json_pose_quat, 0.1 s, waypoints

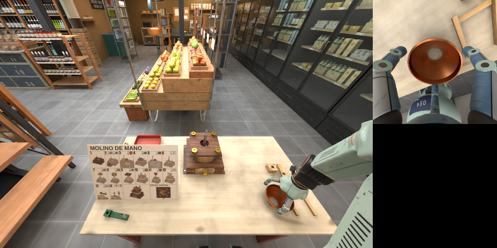R 272 -231 77, 0 0 -100, -86 -50 0, 122, tips 0 -70 148, 60 34 148, -59 34 148. Base. Head 0 41. Camera 60 210 717, 75 0 -66, 0 -100 0
{"arm": {"position": [0.272, -0.231, 0.077], "rotation": [0.000, 0.867, -0.499, 0.002], "gripper": 0.122, "thumb": [0.000, -0.070, 0.148], "index": [0.060, 0.034, 0.148], "middle": [-0.059, 0.034, 0.148]}, "base": [0.000, 0.000, 0.000], "head": [-0.001, 0.722]}

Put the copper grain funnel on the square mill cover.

{"arm": {"position": [0.271, -0.230, 0.072], "rotation": [0.000, 0.868, -0.496, 0.003], "gripper": 0.097, "thumb": [0.000, -0.056, 0.149], "index": [0.041, 0.023, 0.149], "middle": [-0.040, 0.023, 0.149]}, "head": [-0.010, 0.725]}
